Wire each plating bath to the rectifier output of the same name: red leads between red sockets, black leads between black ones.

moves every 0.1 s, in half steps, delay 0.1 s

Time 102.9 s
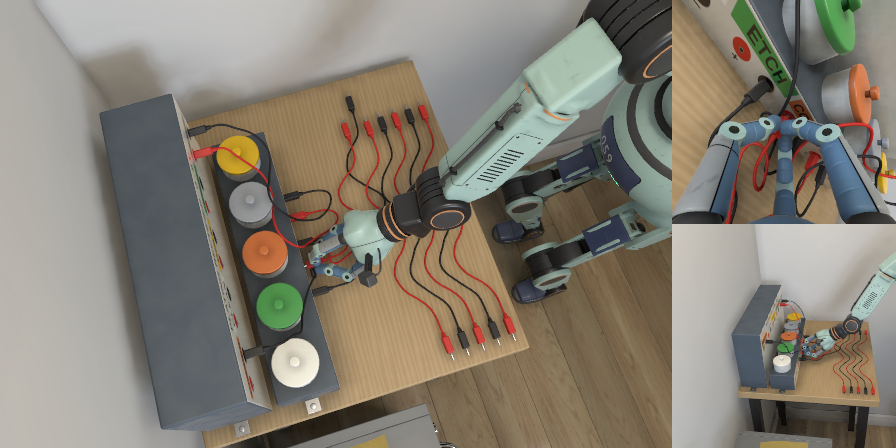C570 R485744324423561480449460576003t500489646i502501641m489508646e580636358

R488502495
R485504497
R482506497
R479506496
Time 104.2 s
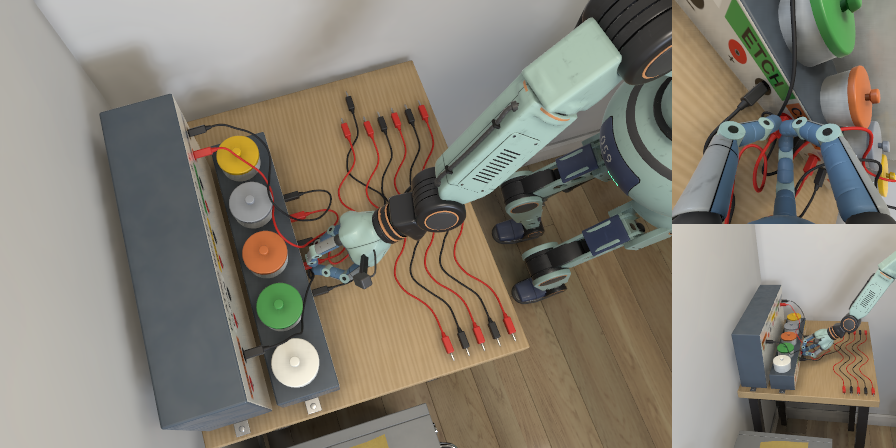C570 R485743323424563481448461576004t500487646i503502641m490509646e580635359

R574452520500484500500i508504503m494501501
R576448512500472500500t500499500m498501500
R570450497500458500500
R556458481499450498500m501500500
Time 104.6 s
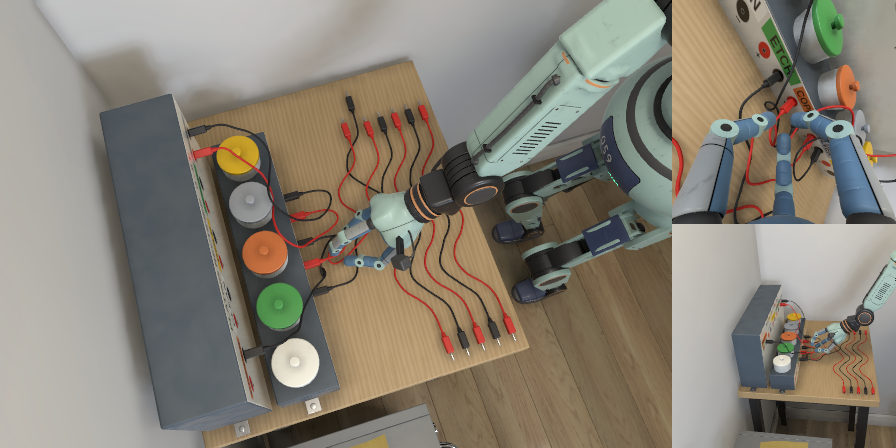C570 R499735326427562472440461570022t500481647i516509647m483509647e589624364

R544466472501448497500
R537474467502448499500
R534476467502448499500
R535480468499446498500
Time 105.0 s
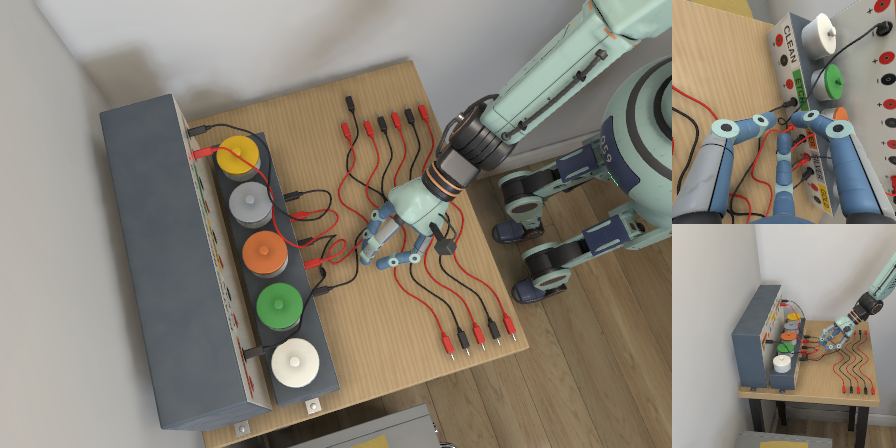C570 R510727320442563448419460543021t500481647i516509647m484509647e595618370

R536486470499446498500t500501500i499500500
R537496472501448497500t500505498i493496497m507496497
R539500471502446499500t500503500i498499500m502499500
R538508474500446500500t500507497i491495495m509495495
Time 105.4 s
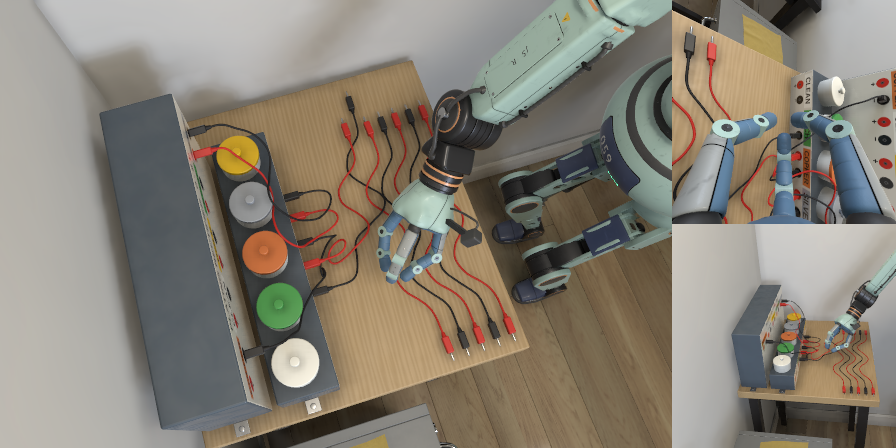C570 R518724313466564431408461509018t500483646i514508646m485509646e594618372

R536514475499448498500t500498501i501501501m498501501
R536516475499448498500t500498501i502501501m498501501
R538518474500448500500t500497502m496502503
R536522475500450500500
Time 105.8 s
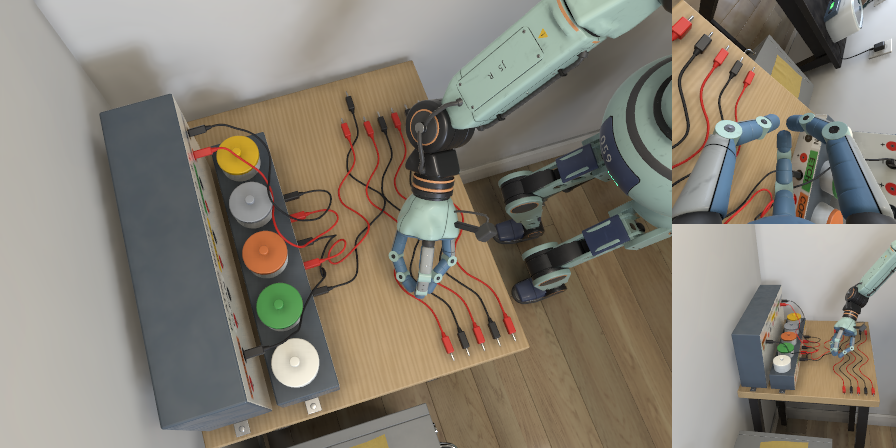C570 R527726307496564423412461473012t500485646i511507645m488507645e588623371

R533526477500454500500
R526540481500466500500
R516552484500480500500
R507556489500490500500
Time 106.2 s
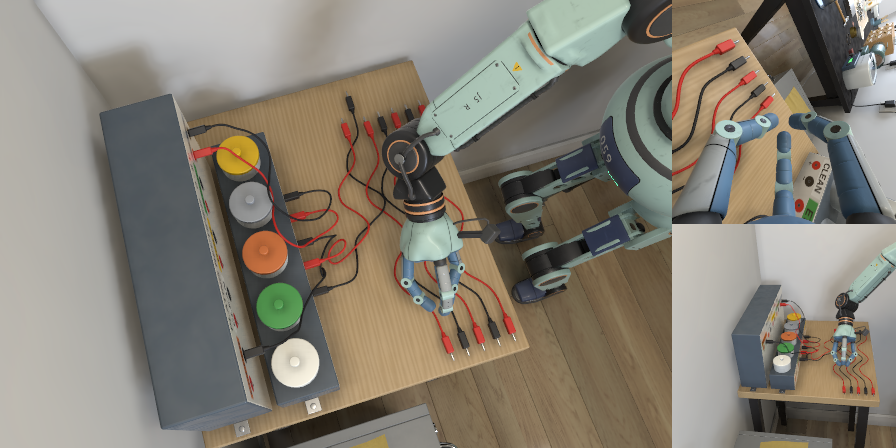C570 R535733303520564426426461446015t500484647i513507646m486508647e581631367

R503552494
R502532496
R501510497500502500500
hold
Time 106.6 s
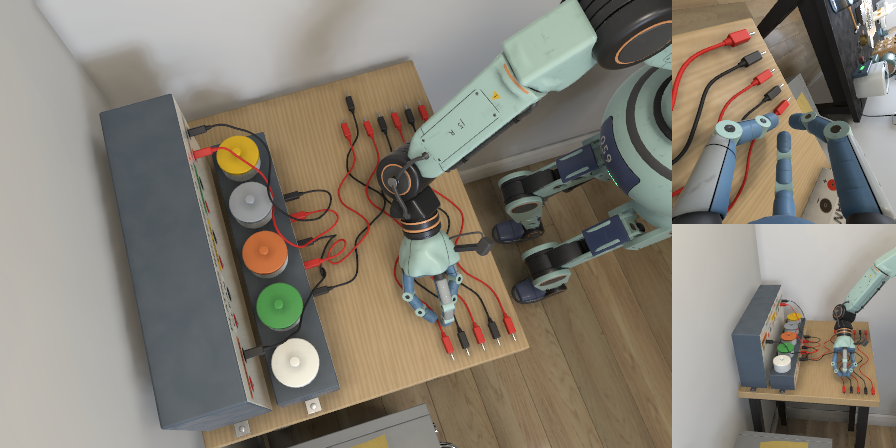C570 R536743301524564427428461442015t500484647i513507646m486508647e576638364

hold
hold
R504508484
R509514467500502500500
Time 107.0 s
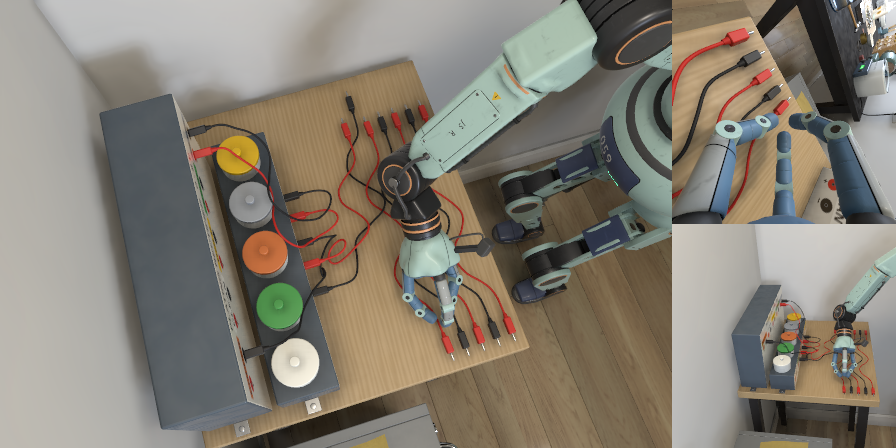C570 R536743300523564427428461443015t500484647i513507646m486508647e576638364

R511516459500504500500
R510518462
R507522473
R502526487
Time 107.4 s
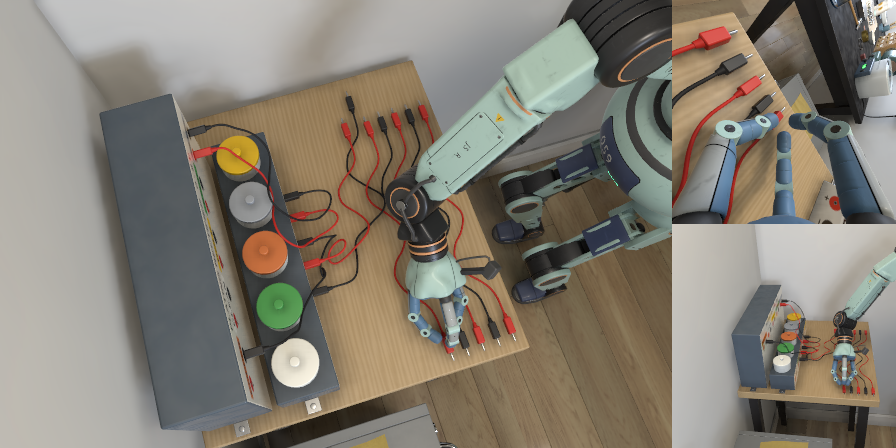C570 R539747292522564427427461444015t500484647i513507646m486508647e576640360

R497524495
R495518499t500501499m501499499
R497512499t500505498i495497498m506496497
Rt500509496i489494494m512493493
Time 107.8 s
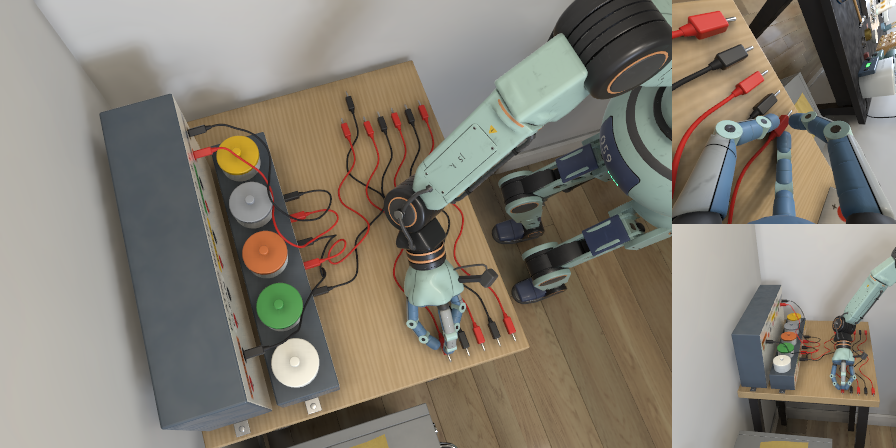C570 R538751291522564427427461444014t500486646i513507646m487508646e574643358

Rt500511495i485491491m516490491
R497506499m514489491
Ri493496496m513487491
R500504500
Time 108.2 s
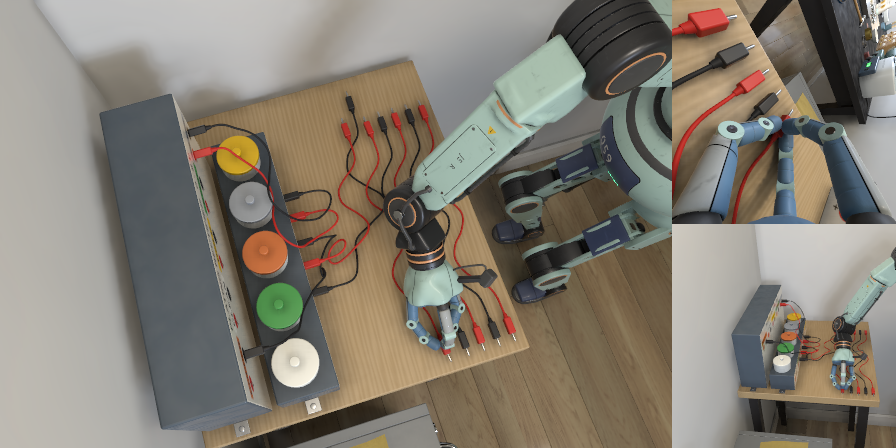C570 R538752291522564427427461444004t500489645i505503642m490509646e574644358

R500494500
R498482501
R499466505t500507497i497499499m510488493
R499454510t500506497i501501501m508490494
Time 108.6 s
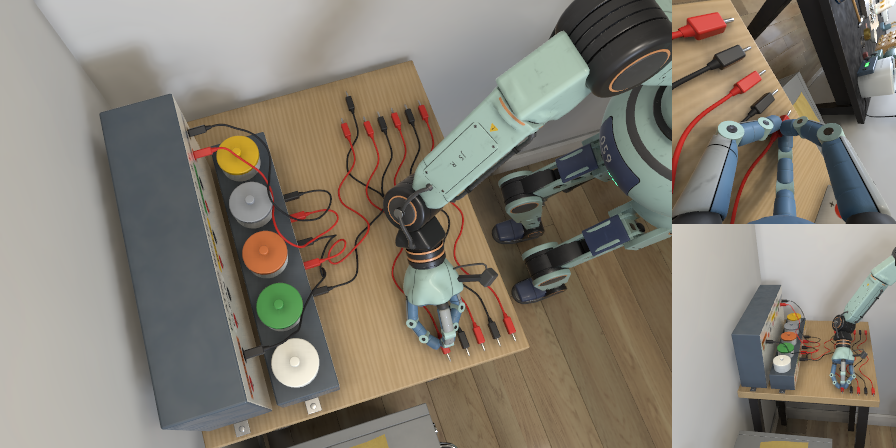C570 R538749291522564427427461444003t500488645i503502641m489508646e574643359

R496450514m508489494
R495454512
R498472508i500501500
R499490503
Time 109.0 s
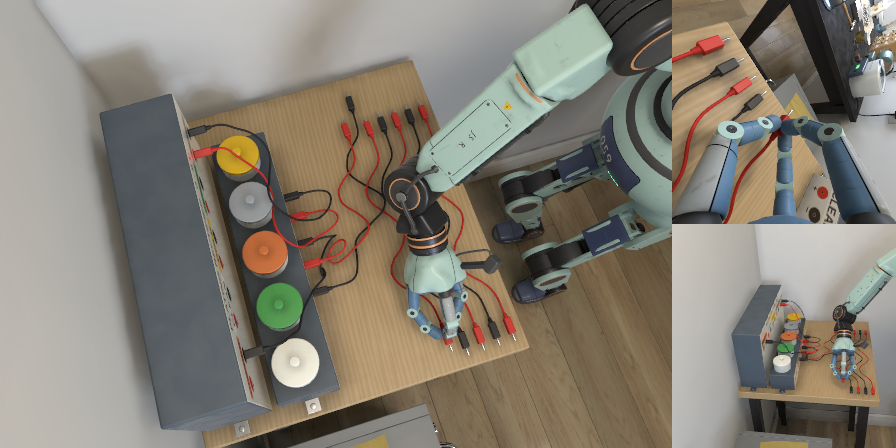C570 R537739294522564427427461444005t500487645i504502642m489508646e578636361

hold
Rt500504498i502501501m504492497
R498498501500504500500
R489492504500516500500
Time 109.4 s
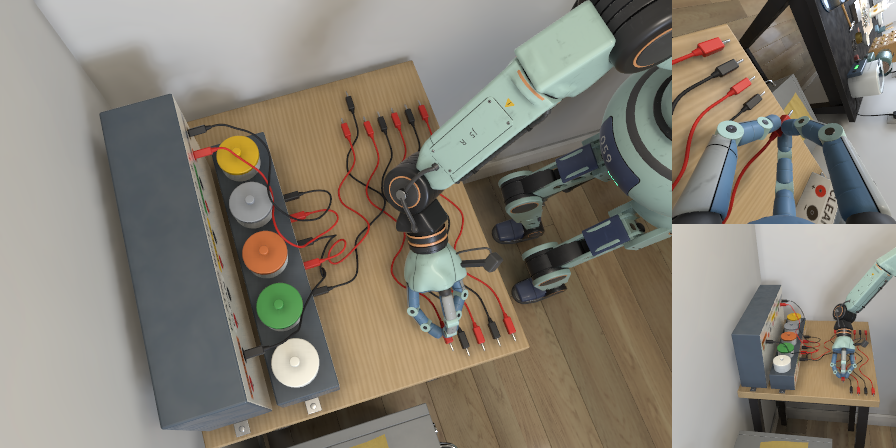C570 R537739294522564427427461444006t500487646i505503642m489507646e579635362

R482482508500528500500
R474474511500542500500
R469470514500550500500
R467470515500554500500
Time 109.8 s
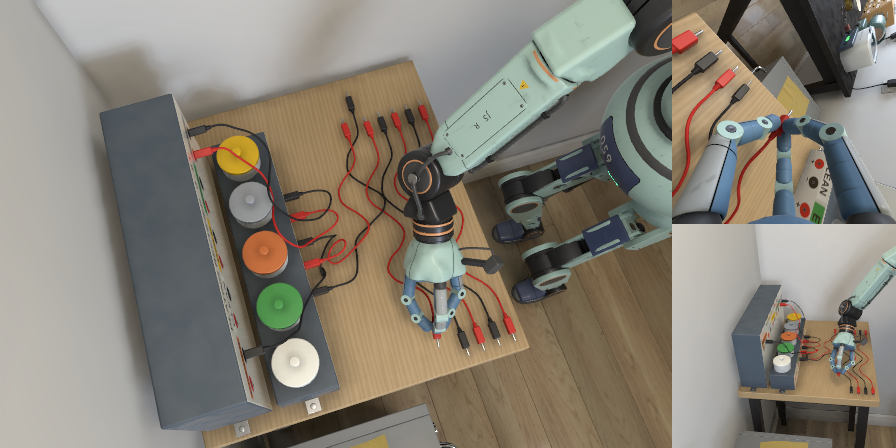C570 R532735296503564423415461464007t500487646i506504643m488507646e582630364

R467472515500554500500
R467478515502554499500t500506498i500499500
R467484515502554499500
R468492512501554502500t500507497i498499499m507492495
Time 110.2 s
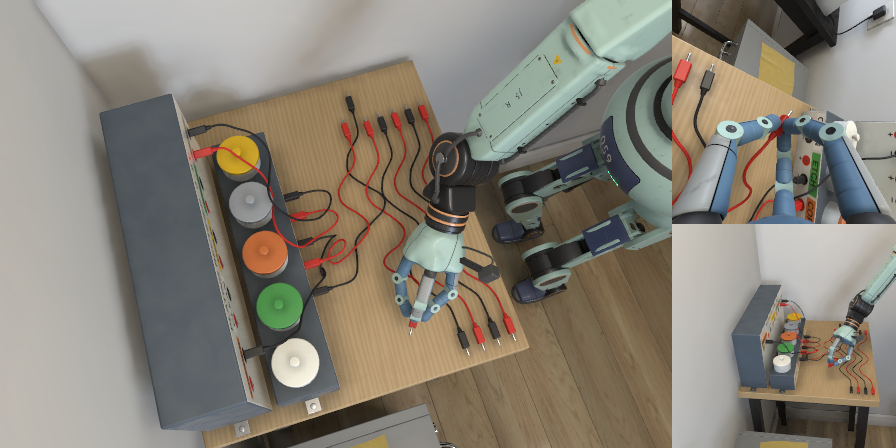C570 R524729299473564428407462500007t500487646i506503643m488507646e590622366

R468498512501556502500t500508496i497498498m509490494
R470506513500552500500t500509495i495497497m510489492
R472510512500548500500t500510494i494497496m512488491
R472514512500548500500t500511495i495497497m513487491
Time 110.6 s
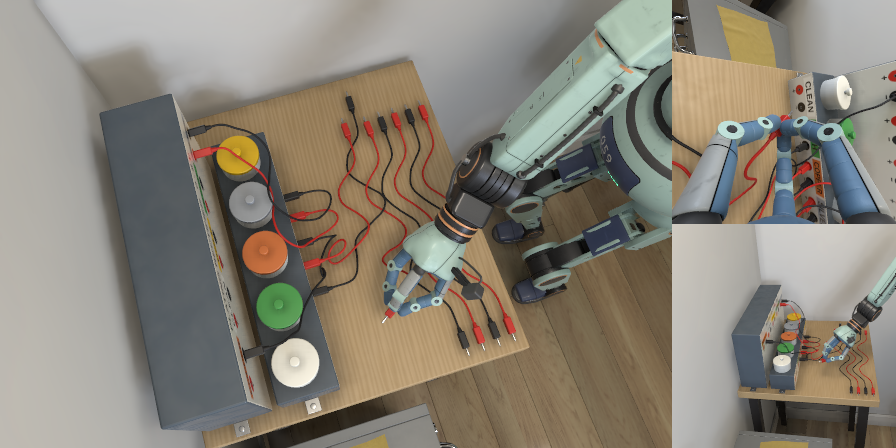C570 R516729302448564444415462536004t500487646i503502641m488507646e595620364

R474518511500548500500
R473522509501548502500i497498498
R468524509501548502500t500511494
R466528508502544499500
